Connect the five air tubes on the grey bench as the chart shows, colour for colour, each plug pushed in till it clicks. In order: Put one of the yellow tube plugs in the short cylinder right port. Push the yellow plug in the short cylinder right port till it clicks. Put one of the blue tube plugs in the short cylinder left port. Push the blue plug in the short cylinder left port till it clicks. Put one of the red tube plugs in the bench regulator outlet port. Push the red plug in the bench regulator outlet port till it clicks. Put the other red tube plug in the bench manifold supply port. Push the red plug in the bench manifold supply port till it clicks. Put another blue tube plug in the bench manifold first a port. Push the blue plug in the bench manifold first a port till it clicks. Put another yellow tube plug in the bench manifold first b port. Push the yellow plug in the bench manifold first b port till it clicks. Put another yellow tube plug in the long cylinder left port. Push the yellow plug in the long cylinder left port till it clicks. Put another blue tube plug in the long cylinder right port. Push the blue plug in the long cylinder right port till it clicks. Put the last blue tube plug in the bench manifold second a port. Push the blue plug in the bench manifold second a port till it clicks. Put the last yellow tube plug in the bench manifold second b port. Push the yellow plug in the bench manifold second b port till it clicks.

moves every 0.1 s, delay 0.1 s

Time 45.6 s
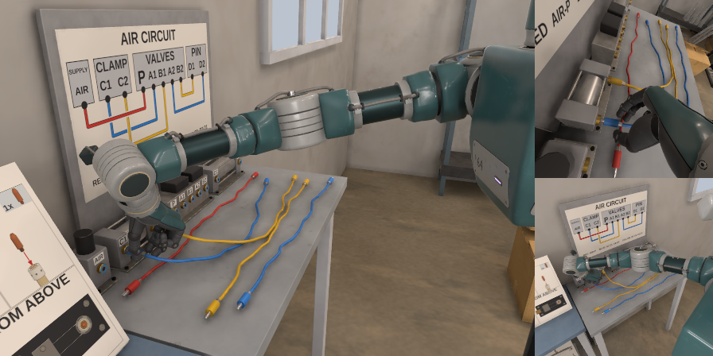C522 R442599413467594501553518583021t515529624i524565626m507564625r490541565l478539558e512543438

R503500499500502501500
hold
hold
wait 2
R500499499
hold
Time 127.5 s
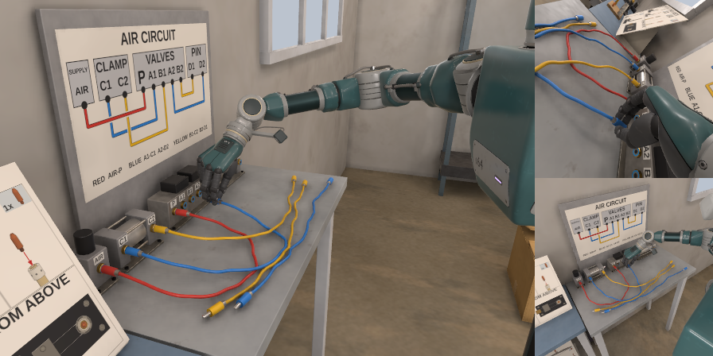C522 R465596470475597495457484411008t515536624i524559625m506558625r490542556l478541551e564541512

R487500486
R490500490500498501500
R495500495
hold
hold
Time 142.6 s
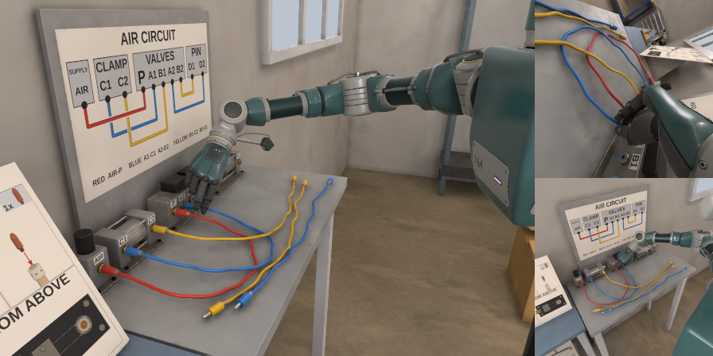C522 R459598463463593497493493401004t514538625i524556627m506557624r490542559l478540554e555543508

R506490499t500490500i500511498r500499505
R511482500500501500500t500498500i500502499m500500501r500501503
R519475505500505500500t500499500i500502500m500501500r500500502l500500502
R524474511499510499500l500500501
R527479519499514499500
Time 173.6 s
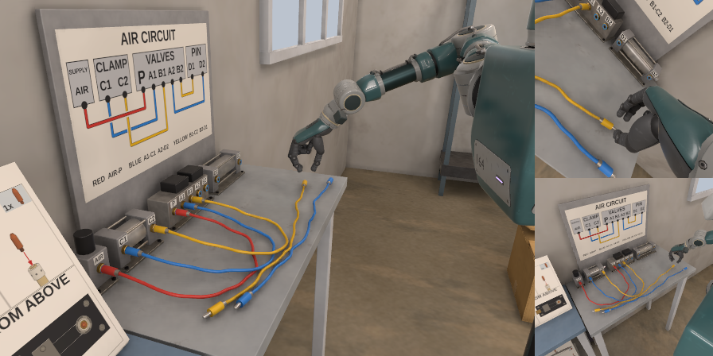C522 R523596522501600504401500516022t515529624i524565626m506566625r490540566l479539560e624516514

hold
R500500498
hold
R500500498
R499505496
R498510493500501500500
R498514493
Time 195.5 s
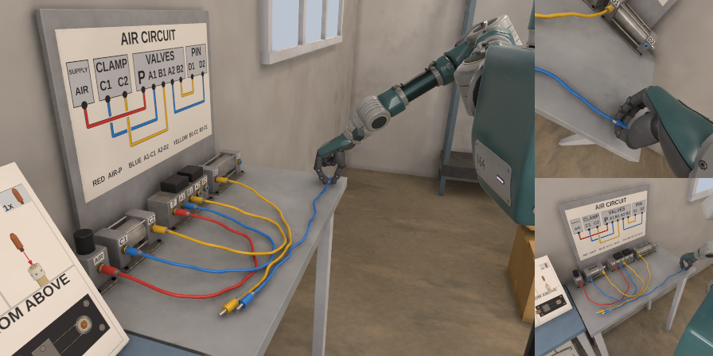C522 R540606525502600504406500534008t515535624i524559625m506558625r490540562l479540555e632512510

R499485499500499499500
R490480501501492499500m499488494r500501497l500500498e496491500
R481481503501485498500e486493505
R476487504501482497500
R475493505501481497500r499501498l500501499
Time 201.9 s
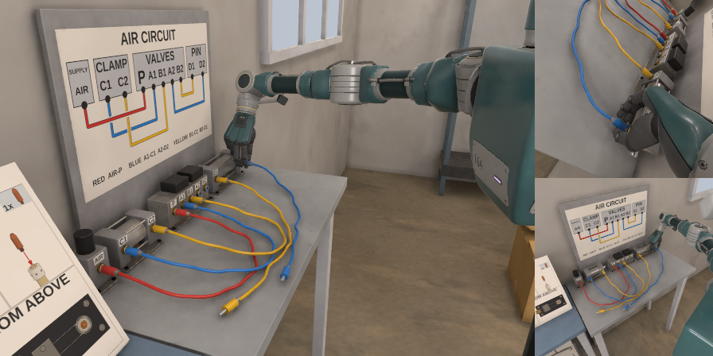C522 R479598540501598522467521408020t515529624i523564626m506564625r490543556l478542551e549536505

R506499496501496502500r500499506l500500504
R510500495503492504500t500499500r500499505l500499504
R514500495504490505500r500499505l501499504
R513500494504489506500r500500502
R510500495504489506500r500500501
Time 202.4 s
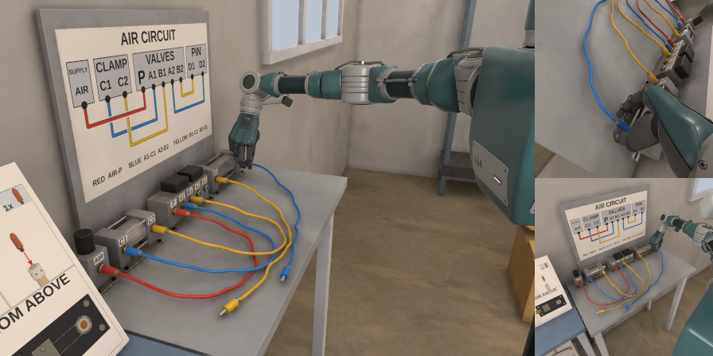C522 R482599539494597525476523406021t515529624i524564626m506565625r490540565l478539558e558537510

R507501496504488506500
R507502496504488506500
R507502497504489506500
R505501498503493504500
hold
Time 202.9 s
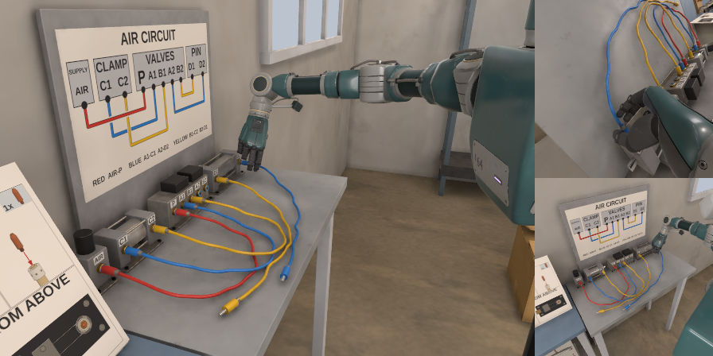C522 R485600538477593530493529405021t515529624i524564626m506565625r490540566l479539559e569537515

R501499498500499500500
hold
hold
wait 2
R502499499
R503499499
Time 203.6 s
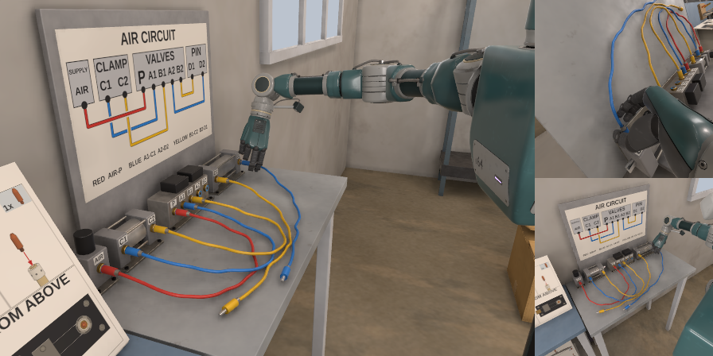C522 R486600538475592530495530405021t515529624i524564626m506565625r490540566l479539559e570537515

hold
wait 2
R501499499
R501498500t500502500i500496500m500497500
Rt500504500i500494500m500495500
Ri500494500m500495500
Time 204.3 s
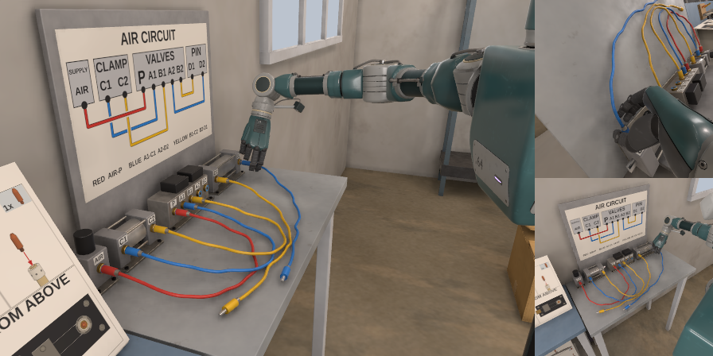C522 R486600538475592530495530405020t515529624i524564626m506564625r490540566l479539559e570537515

Rt500504500i500493499m500495499
Rt500504500i500493499m500495500
Ri500493499m500495500
Rt499504500i499494500m500496500
Rt499499500i499494500m500495500
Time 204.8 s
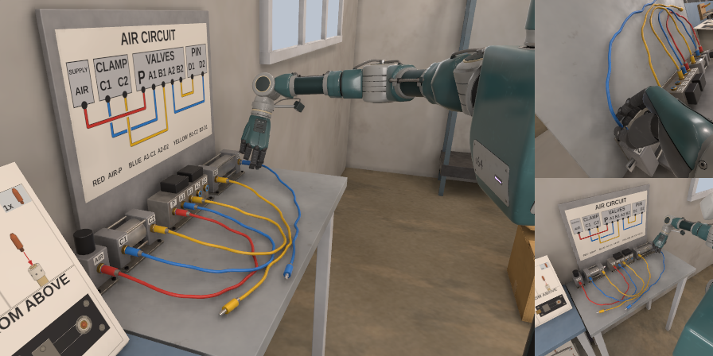C522 R486599538475592530495530405007t516534624i525555626m506556625r490540566l479539559e570537515

Ri499492499m500495500
Rt500506499i499494498m500497499
Rt501516496i497492497m500495497r500500498l500501498
Rt502524492i496489495m499492494r500500497l501500497
Rt502526490i496486494m499489494l501500497
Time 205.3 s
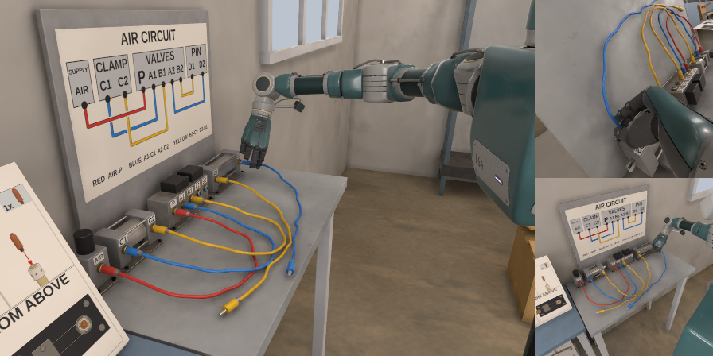C522 R486599538475592530495530405003t515535625i524553626m507553626r490540565l479539558e570537515

Rr500500497l501501498
R500499498r500500497l501501498
R499497498l500500498
R497495498r500500497l500500498
R495495499l500500498
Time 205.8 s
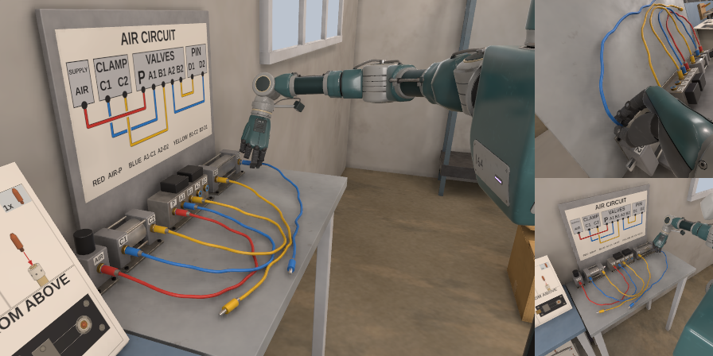C522 R486599538475592530495530405002t516536625i525551626m507554626r490540561l479540555e570537515

R493497500r500501497l500501498
R492498501l500501498
R491498501m498487493
Rr499501499l500501499
R492497500
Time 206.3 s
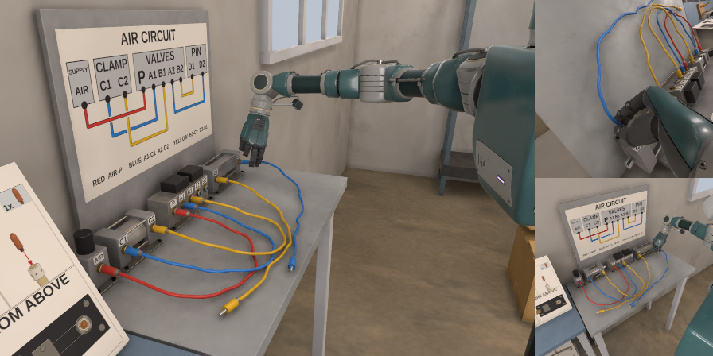C522 R485598539476593530495529405001t517537624i525551626m508555626r490541557l479541552e567537514

Rr500501499
Rr500501499
hold
Rr500501499
hold
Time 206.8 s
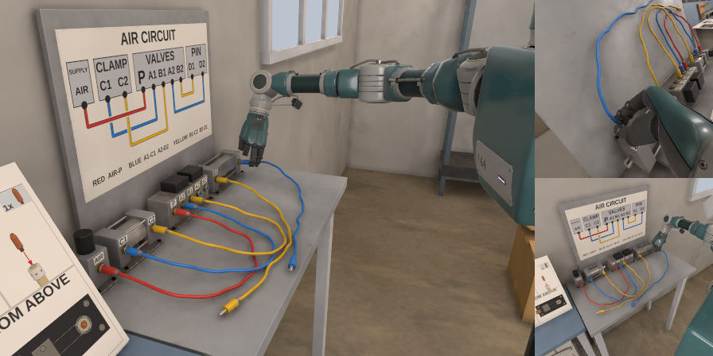C522 R485598539476593530496530405002t517537624i526553626m509556626r490542556l478542551e567537514

R493500499
R494502498
R493502498
R492500499
hold
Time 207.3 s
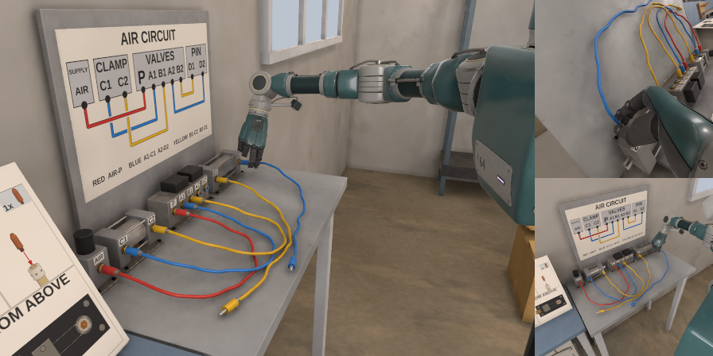C522 R484599538476592530496530405002t517537624i526553626m508555626r490543556l478542551e567537514

hold
R496499499
hold
hold
R500499497
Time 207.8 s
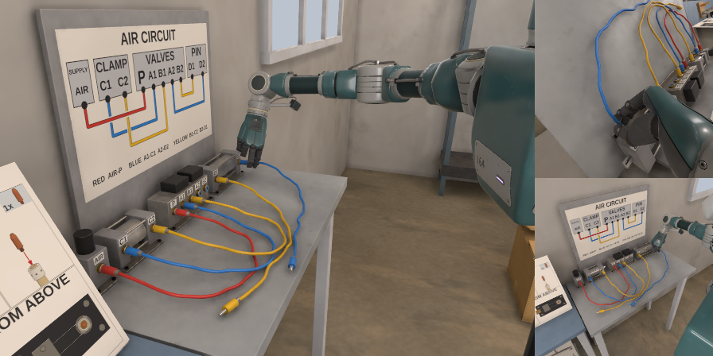C522 R484599539476592530496530405002t517537624i526553626m508555626r490543556l478542551e566537514

R503499496
R505499495e507496503
R505499496
R505498496
hold
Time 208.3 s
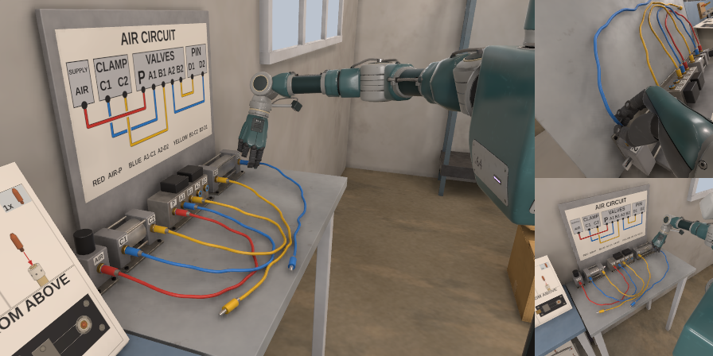C522 R484599538475592530495530405002t517537624i526553626m508554626r490543556l478542551e569536515

R502499497t500516494i496491497m498493496r500499502l500499501
R501499498t499503498i498503499m499503498r500498506l500499503
Rt498493500i500512500m500510499l501498507
R502497498t499492500i499511499m500511500
R505489494t499492500i499511498m499509501r500500502
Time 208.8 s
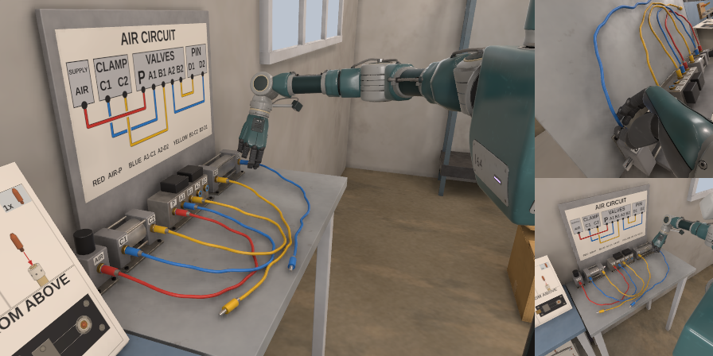C522 R485599538475592530495530405011t516533624i525560626m507560624r490541561l479540556e569536515

R509481490500501500500t500498500i499501499m499501500r500500502l500500502
R512474481499506500500t500499500i500501500m499501500r500500502l500500502
R513473471497510500500r500500502
R512479460495514500500r500500502
R510488454494517500500
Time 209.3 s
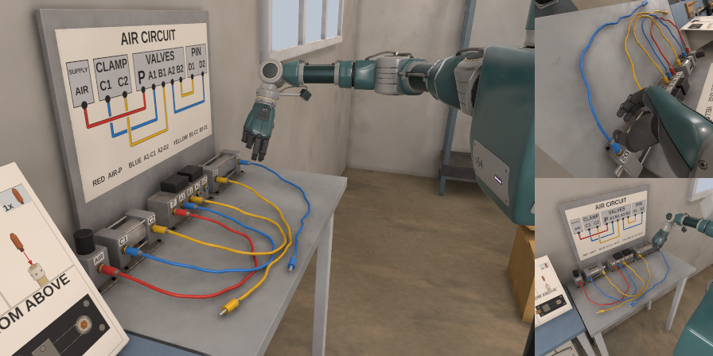C522 R490588528478593530486527405022t515528624i524565625m506565625r490541564l479539560e578532518

R508495453494519500500
R508498455494519500500
R507498457494519500500
R507498459493519500500
R506499461493518500500
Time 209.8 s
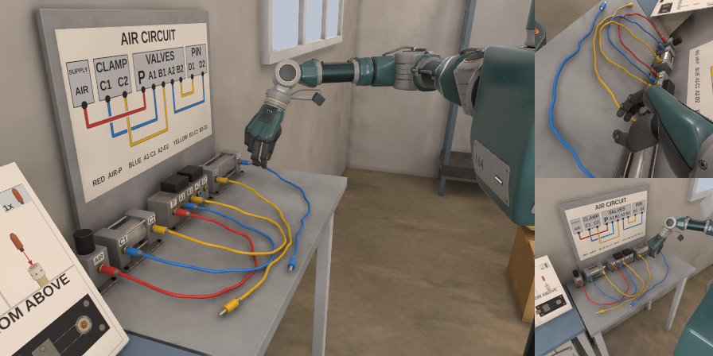C522 R494585504488596525454517413022t515528624i524565625m506565625r490541565l479539560e590529520

R506499462494518500500
R506498463494519500500
R507498463494519500500
R506500463494519500500
R506501464494519500500
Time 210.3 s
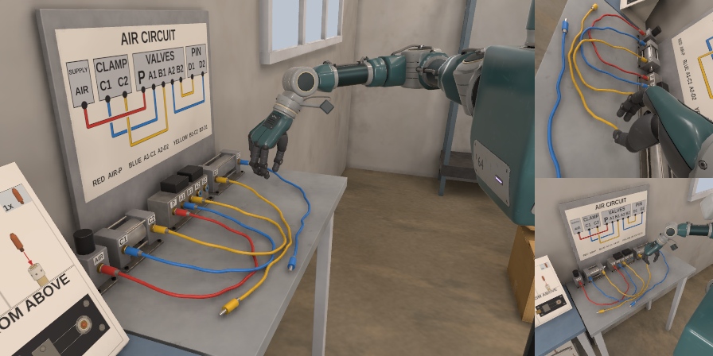C522 R498585484496599516427508432022t515528624i524565625m506565625r490541565l479539560e594528520

R506502464494519500500
R506502464494519501500
R506503463494519501500
R506504463494519500500
R506506462494519500500e484506499
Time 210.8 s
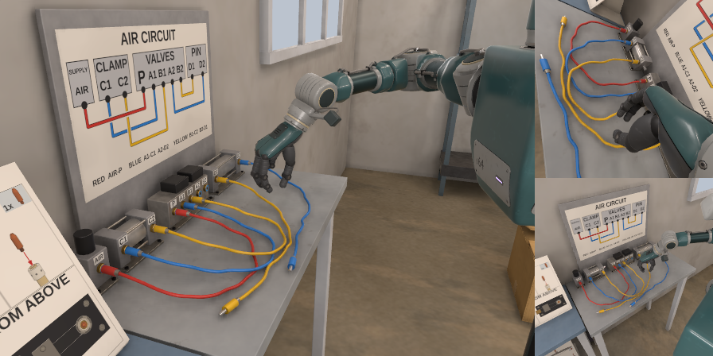C522 R501586465500600505408502461022t515528624i524565625m506565625r490541565l479539560e592530520

R507506461494519500500e480507498
R507505460494519500500
R508506458494519500500
R508507456494518501500
R508507455495517501500
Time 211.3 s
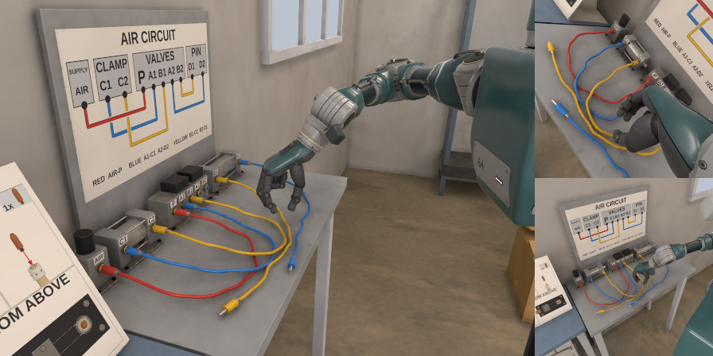C522 R505590443500600494400500494022t515528624i524565625m506565625r490541565l479539560e579536518

R507508459495515500500
R507510465496512500500
R506511473498508500500
R505510480499504500500
R502506489499502500500
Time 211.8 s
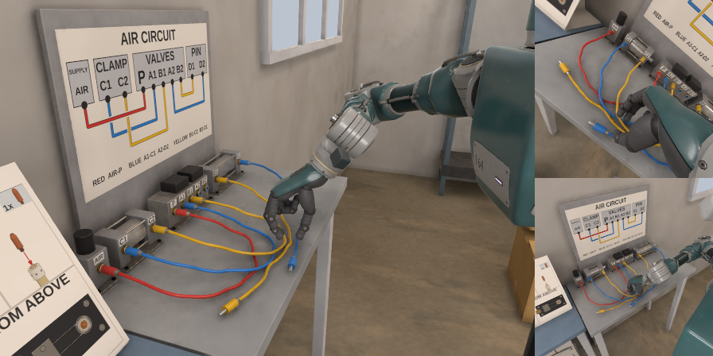C522 R509595425498599487401500516022t515528624i524565625m506565625r490541565l479539560e560550508

R501502496
R501500499
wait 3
R500500499
R500501499
hold
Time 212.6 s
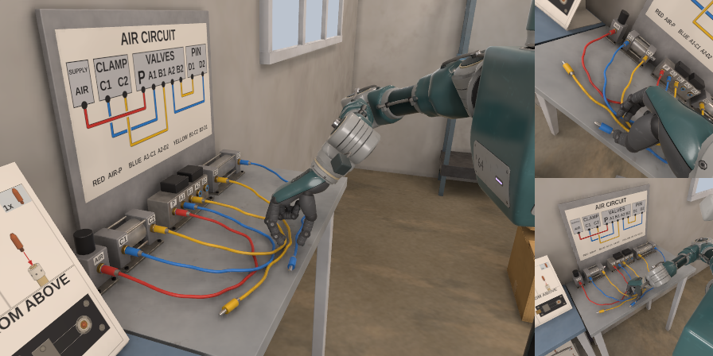C522 R509596423498599486401501517022t515528624i524565625m506565625r490541565l479539560e558552506

hold
hold
R502504493e496501497
R504508488500501500500e491506492
R503512489
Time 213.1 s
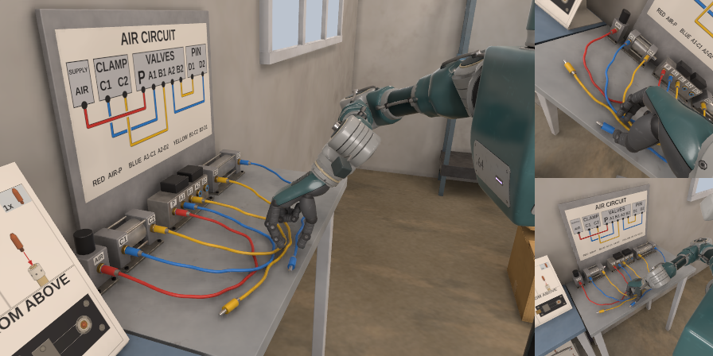C522 R509598422498599486401501517022t515528624i524565625m506565625r490541565l479539560e557552506

R502514494
R502514497
R502512498
R501510499
R500508499
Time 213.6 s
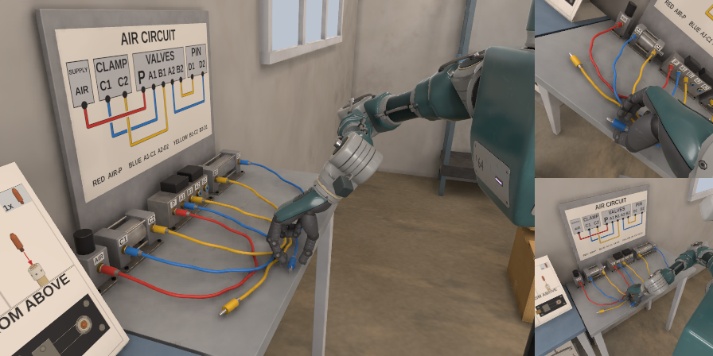C522 R510605419498599486402501517022t515528624i524565625m506565625r490541565l479539560e556557503

R500506499
R501504499
R502504499m501502502
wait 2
Rt500505500i500496500m500498502
hold
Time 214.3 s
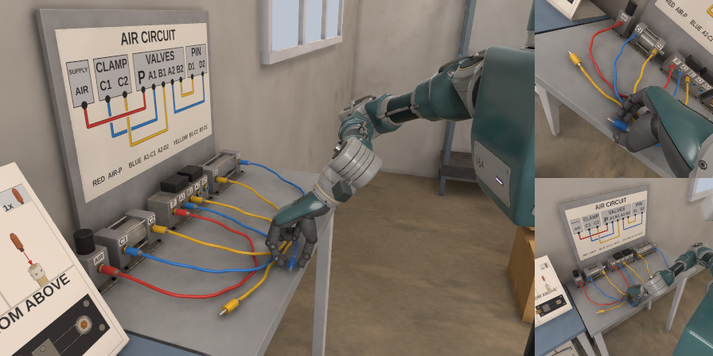C522 R509606419497599486402500518021t515528624i524565625m506563624r490541565l479539560e557558503

Rt500501500i500495500
Rt500500499i500495500m500497501
Ri500495500m500497501
Ri500495500m500497501
Rt500501500i500495500m500497501
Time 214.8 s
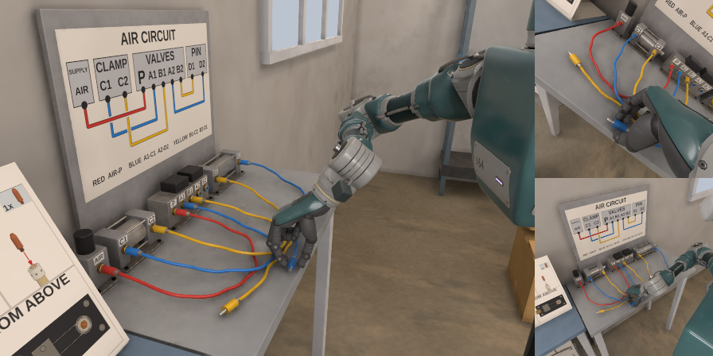C522 R509606419497599486402500517016t515528624i524558625m506560624r490541565l479539560e557558503

Ri500495500
Ri500495500m500498501
Ri500500499m500498502
Rm500497501
Rm500497501
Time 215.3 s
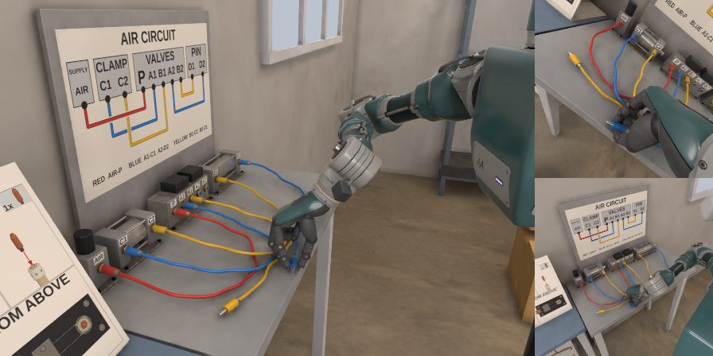C522 R509606419497599486402500518012t515527625i524553626m506555624r490541565l479539560e557558503

Rt501510498i499494499m500500499l500500499
Rt502519495i498490498m500497498r500500497l500500497
Rt502525492i497487496m499494497l501500497
Rm499493497r500500497
Ri496487495m499492497r500500497l501501498
